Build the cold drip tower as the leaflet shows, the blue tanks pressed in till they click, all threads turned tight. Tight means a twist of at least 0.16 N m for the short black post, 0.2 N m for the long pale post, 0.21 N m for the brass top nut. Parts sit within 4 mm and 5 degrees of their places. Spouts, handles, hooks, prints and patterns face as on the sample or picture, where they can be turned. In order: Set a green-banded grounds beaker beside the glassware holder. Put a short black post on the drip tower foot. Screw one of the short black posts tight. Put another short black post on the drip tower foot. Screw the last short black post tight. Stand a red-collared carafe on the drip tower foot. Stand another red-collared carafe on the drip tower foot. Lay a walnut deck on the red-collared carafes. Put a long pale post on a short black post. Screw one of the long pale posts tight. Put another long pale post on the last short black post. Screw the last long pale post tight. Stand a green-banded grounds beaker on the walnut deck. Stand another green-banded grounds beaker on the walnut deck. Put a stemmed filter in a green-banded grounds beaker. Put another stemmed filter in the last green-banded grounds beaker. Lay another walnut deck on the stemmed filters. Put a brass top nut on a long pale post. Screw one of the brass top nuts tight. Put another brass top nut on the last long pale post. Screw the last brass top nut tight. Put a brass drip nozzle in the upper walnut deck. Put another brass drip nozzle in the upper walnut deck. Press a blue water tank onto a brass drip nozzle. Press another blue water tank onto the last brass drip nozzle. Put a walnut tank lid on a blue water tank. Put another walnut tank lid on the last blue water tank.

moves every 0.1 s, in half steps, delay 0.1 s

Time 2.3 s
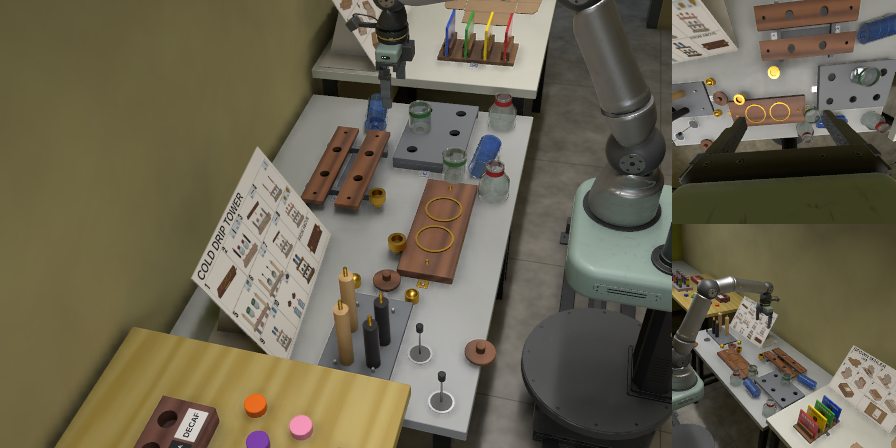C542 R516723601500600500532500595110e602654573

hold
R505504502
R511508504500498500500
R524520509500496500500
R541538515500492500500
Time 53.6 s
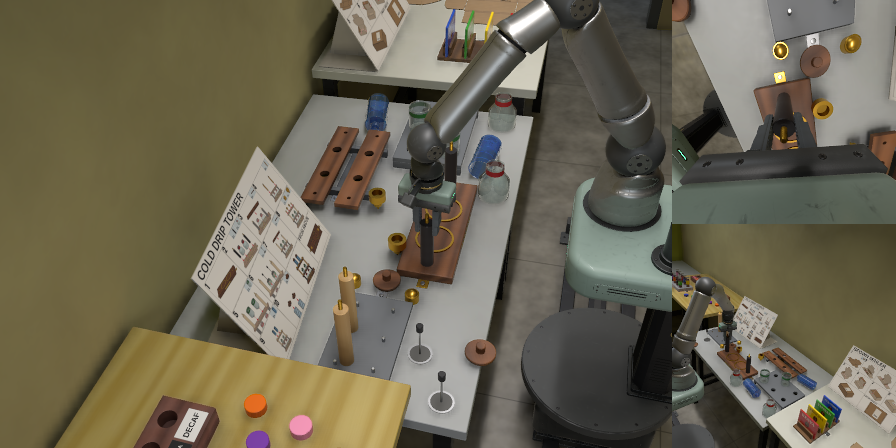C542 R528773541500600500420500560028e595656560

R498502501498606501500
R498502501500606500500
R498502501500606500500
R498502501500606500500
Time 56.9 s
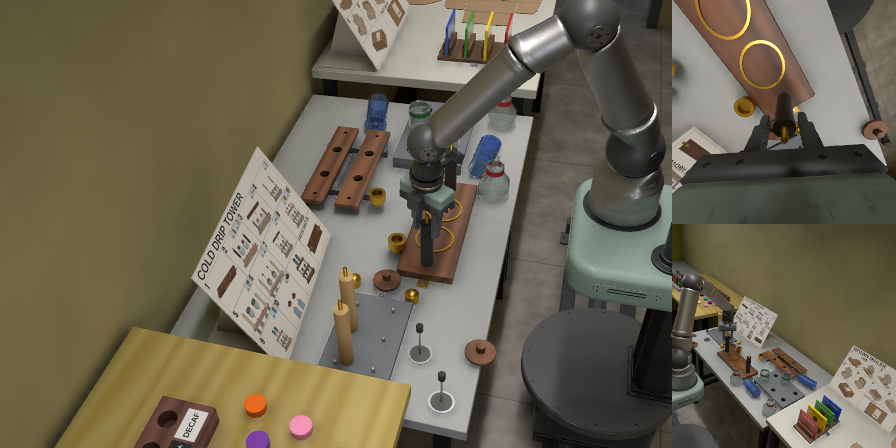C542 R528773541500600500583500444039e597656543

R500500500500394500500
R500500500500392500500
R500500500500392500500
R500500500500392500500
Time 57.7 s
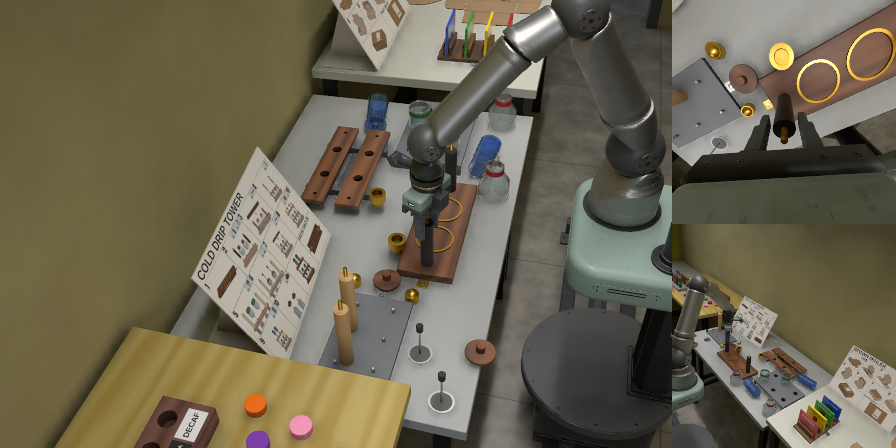C542 R528773541500600500548500587039e596656553

R500500500500392500500
R501500502500394500500
R500500500500394500500
R500500500502392499500
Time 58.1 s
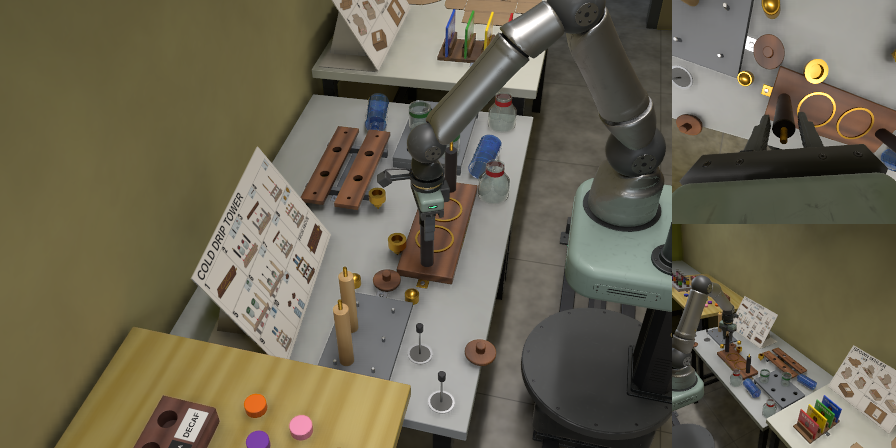C542 R528773541500600500469500595039e595656558

R500500500502392499500
R500500500500392500500
R500500500500392500500
R500500500500392500500
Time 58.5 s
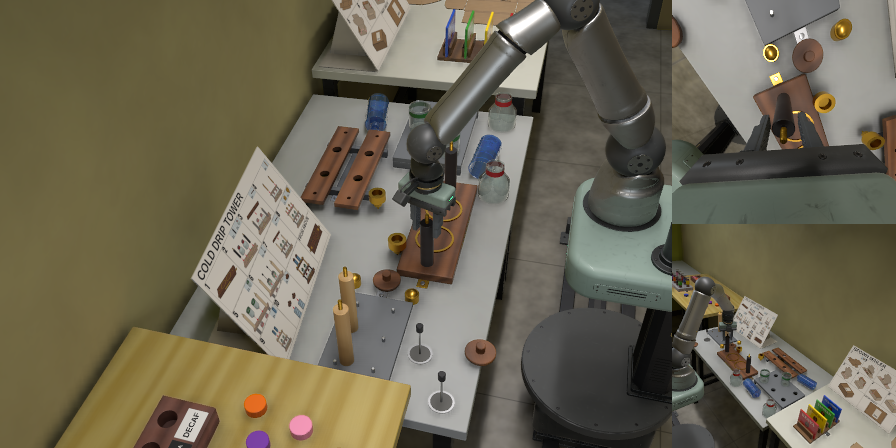C542 R528773541500600500409500541039e594657563

R500500500500392500500
R500500500500392500500
R500500500500392500500
R500500500500392500500
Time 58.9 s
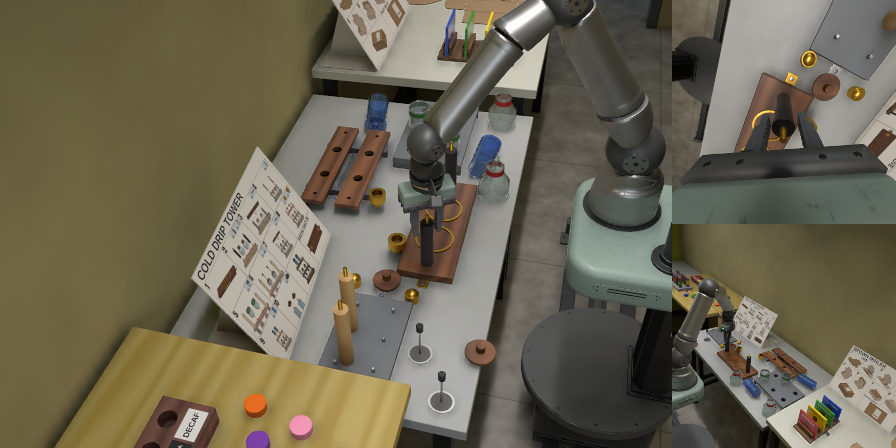C542 R528773541500600500408500460039e593658568

R500500500500392500500
R500500500500392500500e495506524
R500500500500392500500
R502500499500392500500
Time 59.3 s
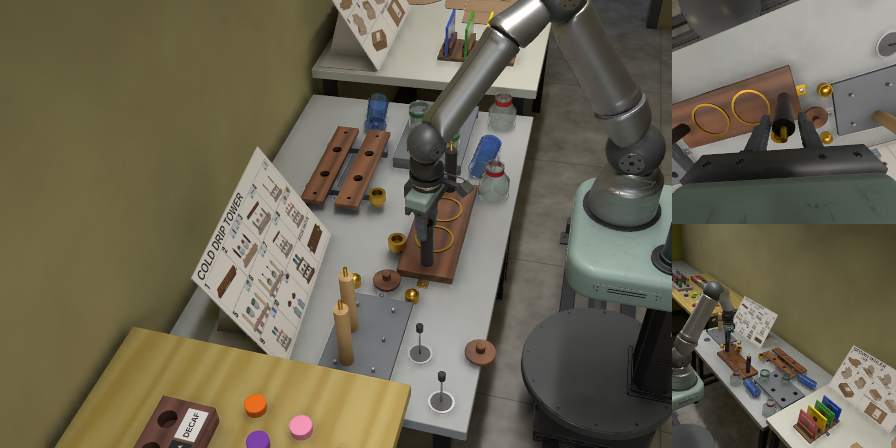C542 R528773541500600500468500405039e591659574

R501500502500394500500
R500500500500400500500e487522551
R500500500500438500500
hold
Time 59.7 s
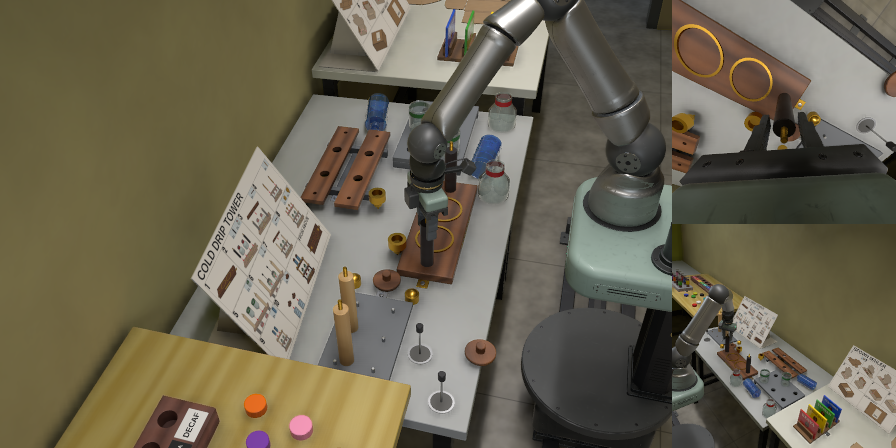C542 R528773541500600500542500409039e590663583

R501500497
R500502500499500498461
R500500500
hold
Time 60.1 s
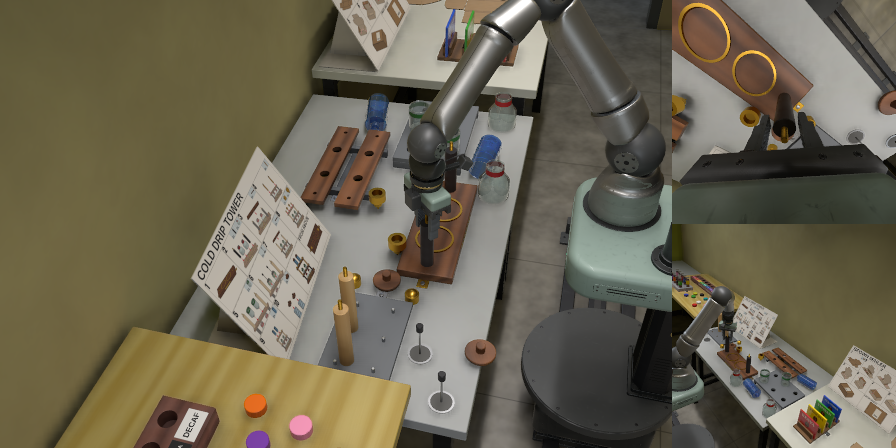C542 R528773541500600500545500411028e589663583

hold
R498500501500508500500
R498500501500546500500
R500500500500588500500
